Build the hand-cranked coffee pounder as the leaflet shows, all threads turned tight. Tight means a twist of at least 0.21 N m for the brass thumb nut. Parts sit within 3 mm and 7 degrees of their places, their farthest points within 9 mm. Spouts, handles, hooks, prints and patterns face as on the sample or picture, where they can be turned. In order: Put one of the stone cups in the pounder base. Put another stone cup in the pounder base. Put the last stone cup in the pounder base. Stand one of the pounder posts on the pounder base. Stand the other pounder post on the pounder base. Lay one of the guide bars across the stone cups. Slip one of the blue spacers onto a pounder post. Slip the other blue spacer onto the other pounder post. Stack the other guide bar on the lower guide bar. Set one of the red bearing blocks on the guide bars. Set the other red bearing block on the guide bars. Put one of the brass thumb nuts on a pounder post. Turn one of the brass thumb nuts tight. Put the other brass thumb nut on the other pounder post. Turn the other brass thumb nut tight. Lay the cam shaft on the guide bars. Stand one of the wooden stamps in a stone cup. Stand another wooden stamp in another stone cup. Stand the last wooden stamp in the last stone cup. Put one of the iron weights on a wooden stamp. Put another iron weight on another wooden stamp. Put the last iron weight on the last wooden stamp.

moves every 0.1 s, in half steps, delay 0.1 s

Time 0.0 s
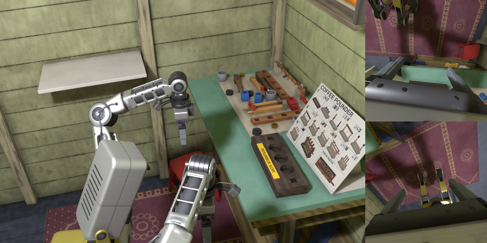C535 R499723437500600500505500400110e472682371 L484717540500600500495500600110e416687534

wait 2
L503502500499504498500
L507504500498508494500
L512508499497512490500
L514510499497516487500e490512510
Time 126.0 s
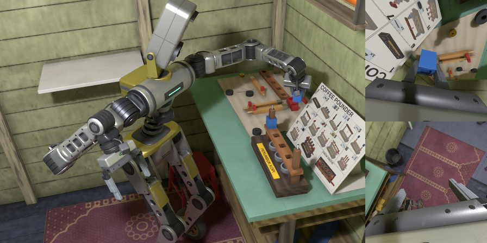C535 R448705461533591473437500422110e382704498 L616738632524587542411502546037e567698673

L516490384500534497500e526492419
L510494379499534498500e520498419
L502496378499532498500e515494418
L493492379499532498500
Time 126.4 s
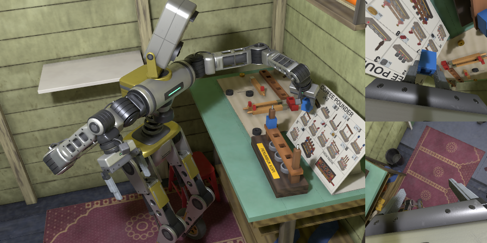C535 R448705461533591473437500422110e382704498 L619736606534587535425503567037e573696655

L485484383500534500500
L478474386500534500500
L470466386500532500500
L463462390500530500500
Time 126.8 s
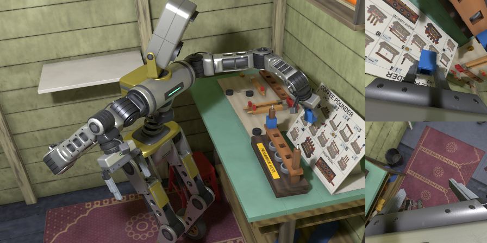C535 R448705461533591473437500422110e382704498 L615731580542587526445502583037e574693637

L455462393502530499500
L451462397502532499500
L445464399502532499500
L441470407501530502500
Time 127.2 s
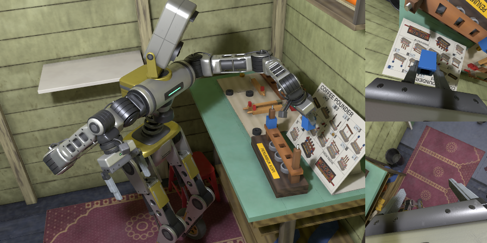C535 R448705461533591473437500422110e382704498 L605723556548586516466502594037e570688619

L442476416501528502500
L453492435502522499500
L467508457502514499500
L483522478500506500500
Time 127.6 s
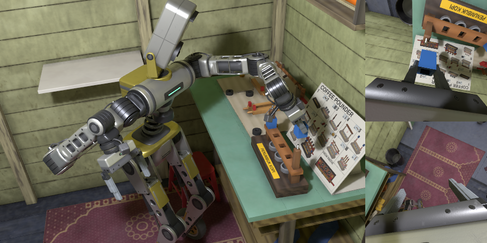C535 R448705461533591473437500422110e382704498 L593719539550586508484500599037e564685606

L494530492
L499526498500502500500
L501516502
L501508502
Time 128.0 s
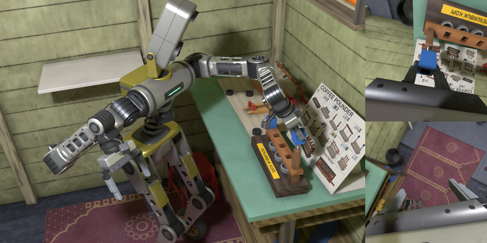C535 R448705461533591473437500422110e382704498 L592725537550586507486500599037e564687605

hold
L500500500
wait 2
L499502498
L499506498
L499518498498498501500
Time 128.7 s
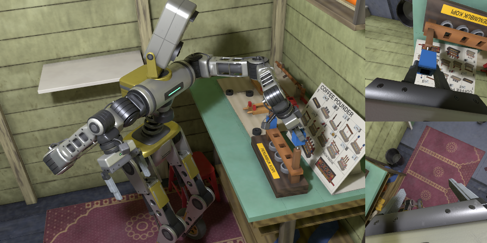C535 R448705461533591473437500422110e382704498 L592725537550586507486500599037e564688605

L499528498
L500532500500500500500
L500528500
L500524500
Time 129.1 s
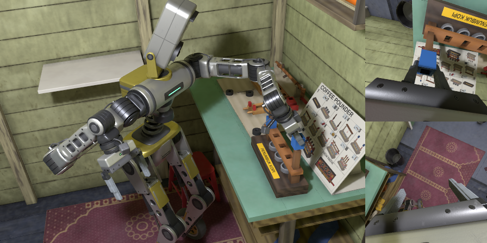C535 R448705461533591473437500422110e382704498 L592731537550587507486500599037e564690605

L500522500
L500520500
L500520500
L500522500
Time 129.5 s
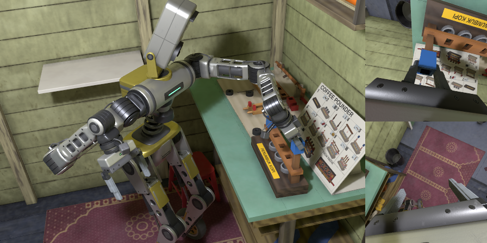C535 R448705461533591473437500422110e382704498 L592735537550586507486500599037e565693605

L500528500
L499536498
L497544500
L498548501
